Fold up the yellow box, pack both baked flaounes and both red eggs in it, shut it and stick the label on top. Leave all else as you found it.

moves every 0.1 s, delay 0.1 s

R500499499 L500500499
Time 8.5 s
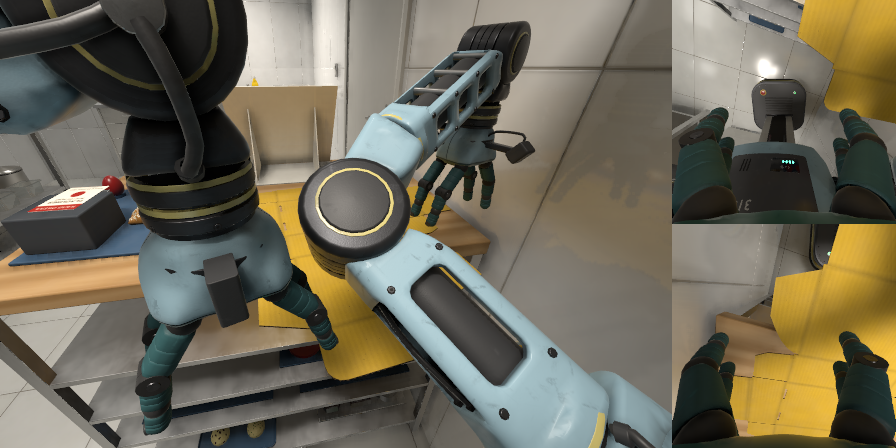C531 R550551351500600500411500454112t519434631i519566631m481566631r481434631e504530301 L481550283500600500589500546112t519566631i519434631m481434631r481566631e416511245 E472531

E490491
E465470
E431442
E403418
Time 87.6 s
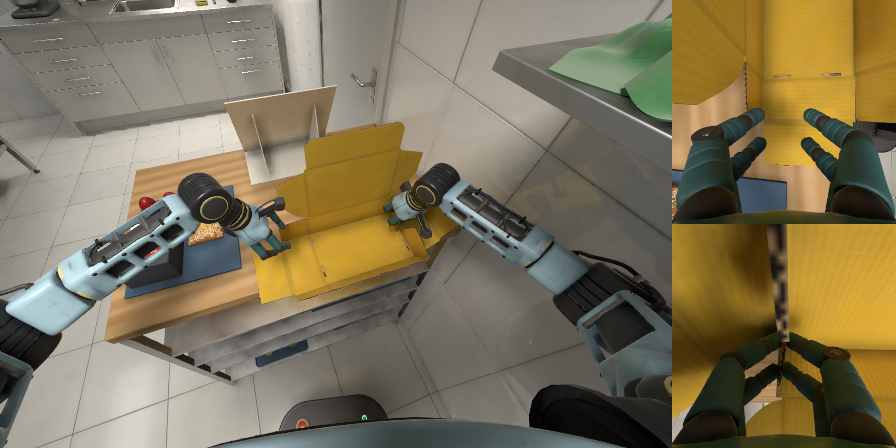C552 R543639366486591540406502465000t518494631i519506631m481502629r481489626e596589283 L461628342535590525531514406040t518528631i519472631m481472631r481528631e394584268 E494552

L492517533
L508523522
L519526509
R500505498 L524524499
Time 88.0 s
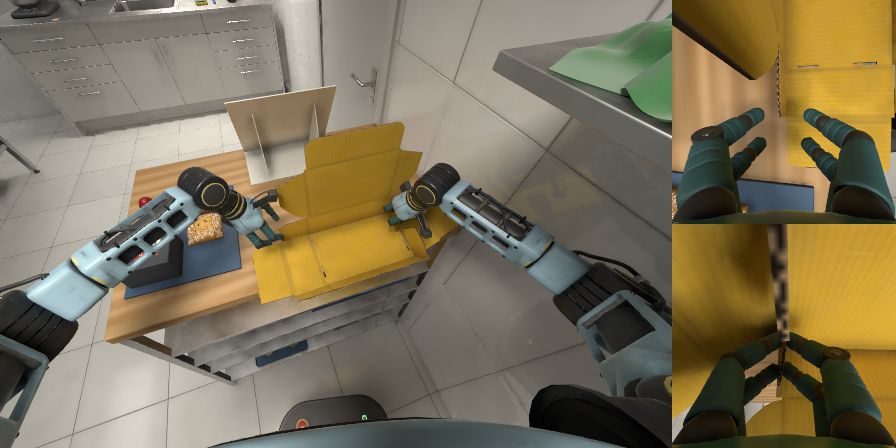C552 R543639366486591540406501465000t518494631i519506631m481502629r481489626e596589283 L460635351535590525531514406040t518528631i519472631m481472631r481528631e400586273 E494552

L523517488501499502500e507506501
L520509478501499504500
L521502473502499505500
L524500473502499506500
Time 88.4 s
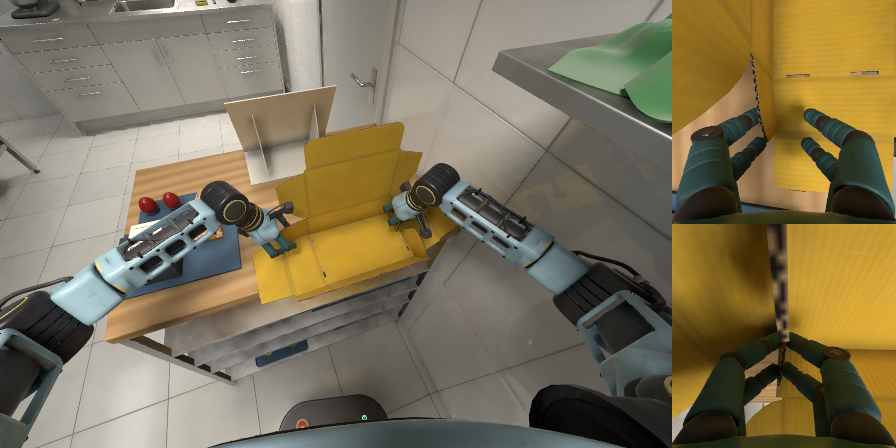C552 R543639366486591540406501465000t518494631i519506631m481502629r481489626e596589283 L467639345531591526532516407041t518528631i519471631m481472631r481528631e401588272 E494552

L530500479501499507500
L535499485500499510500i500502500
L537499493501498512500
L537499500503498514500
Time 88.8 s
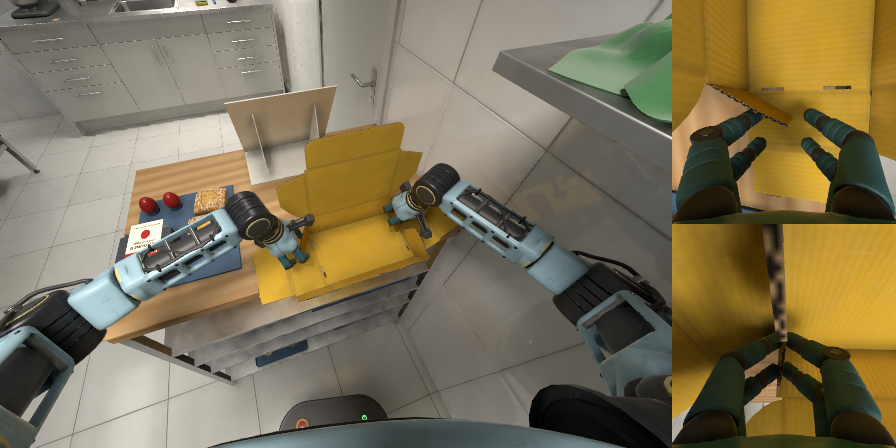C552 R543639366486591540406502465000t518493631i519506631m481502629r481489626e596589283 L477639340521594528532521407042t518528631i519470631m481472631r481528631e407590276 E494552

L536500508506497515500i500503499
L535500514507497515500
Rm501482489r500520487 L531501520508497515500i500504499
L525500524509497514500i500502500
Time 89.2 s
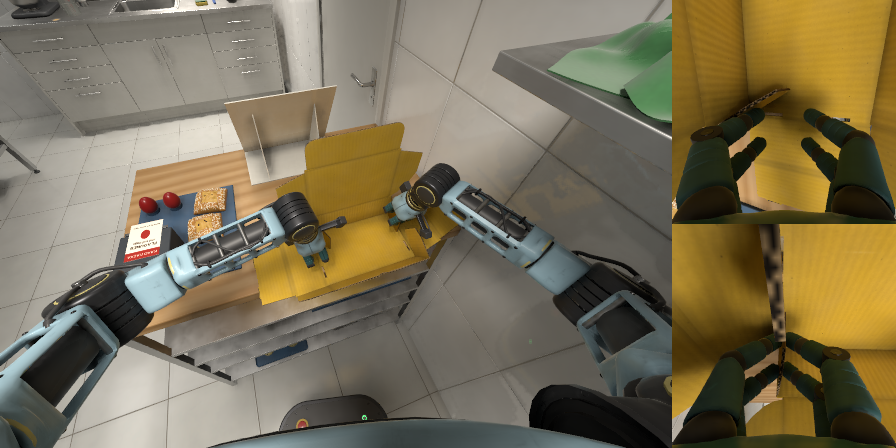C552 R542639366486591540407501465000t518493631i519506631m481502629r481489625e596589283 L488640344503594535531533411039t518528631i519473630m481472631r481528631e422590284 E494552

L518500524508497512500
L512499521507497510500i500499501
L507499513
L502499505i500498501
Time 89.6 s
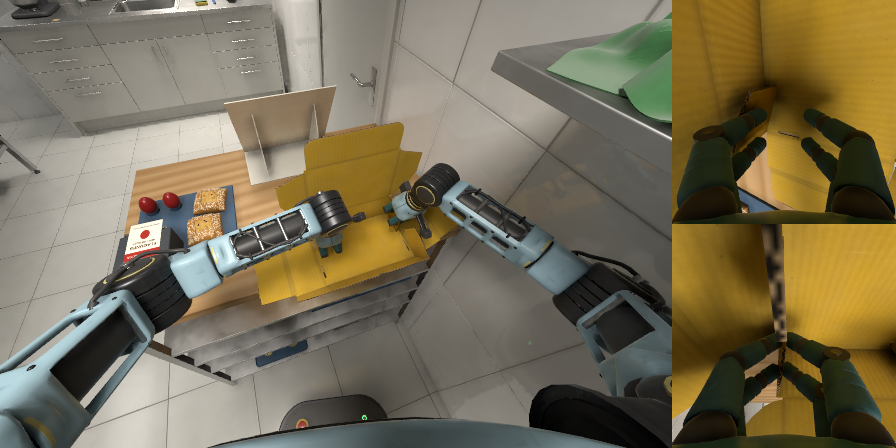C552 R542639366486591540407501465000t518493631i519506631m481502629r481489625e596589283 L493640351490590542529543415038t518528631i519474631m481472631r481528631e433587288 E494552

L495500493498501497500i500498500
L488500483495502492500i500497500e472503493
L479499475492504487500
L472499471491505483500
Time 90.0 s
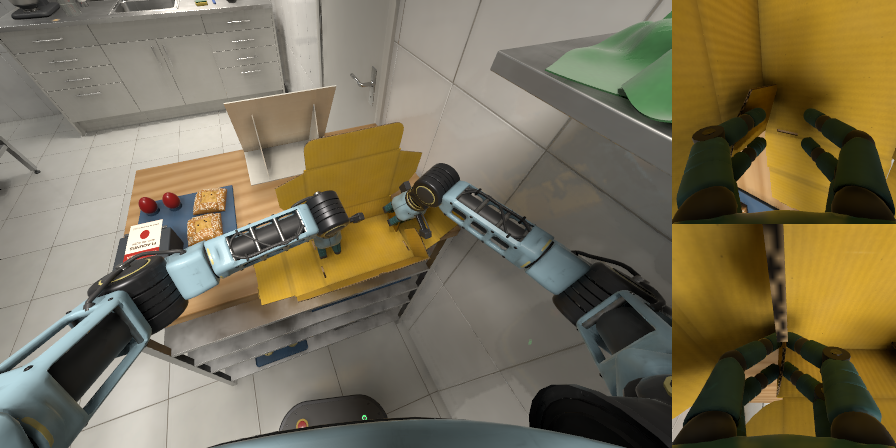C552 R542639366486591540407501465000t518493631i519506631m481502629r481489625e596589283 L490640347497592539530538412040t518528631i519472631m481472631r481528631e426588286 E494552

L463499474490505481500
L460499480491505481500
L469499489493503486500
L483499495
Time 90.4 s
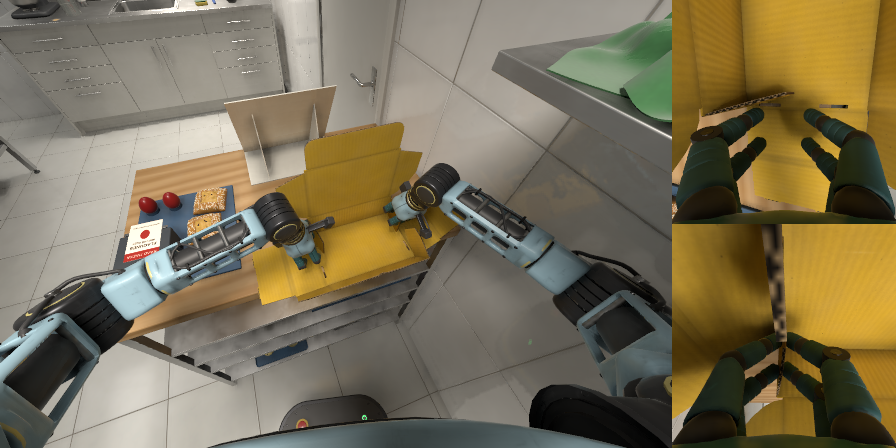C552 R543639366486591540406501465000t518493631i519506631m481502629r481489625e596589283 L479639339519594529531522408041t518528631i519471631m481472631r481528631e408590277 E494552

Li500501500
hold
Rm501482490r500521487
hold
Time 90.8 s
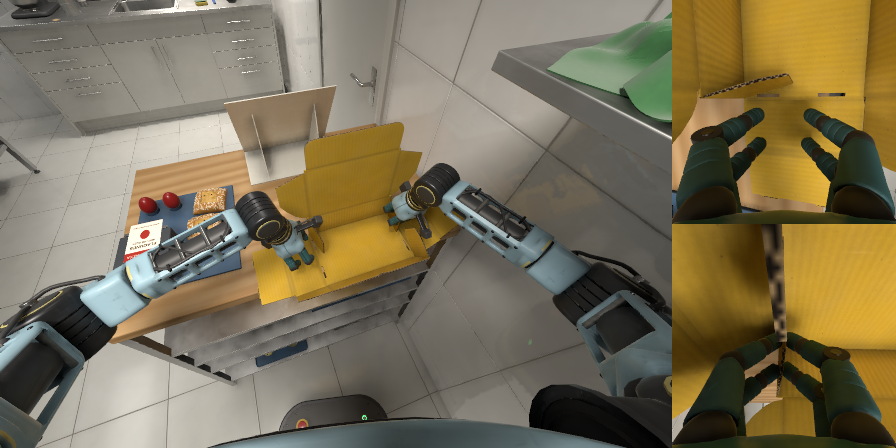C552 R542639366486591540406501465000t518493631i519506631m481502629r481489625e596589283 L477639339521594527531520407040t518528631i519472631m481472631r481528631e407590276 E494552

hold
hold
L501500500
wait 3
L497481499t500506500i500494500m500494500r500506500
L493465496501500500500t500507500i500493500m500493500r500507500
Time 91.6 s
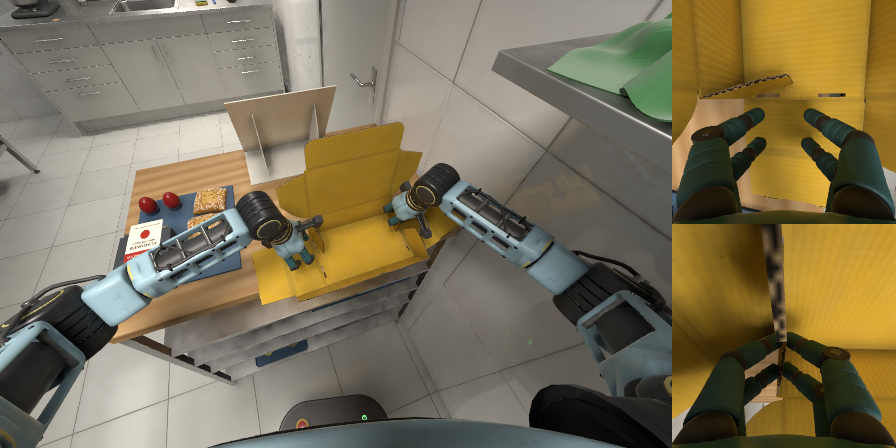C552 R542639366486591540406501465000t518493631i519506631m481502629r481489625e596589283 L478639339521594527531520407040t518528631i519472631m481472631r481528631e407590276 E494552

L491465484504499504500
Ri500465473r500521486 L491479469507497508500e484493493
L492497454510496513500
L493509445512495516500
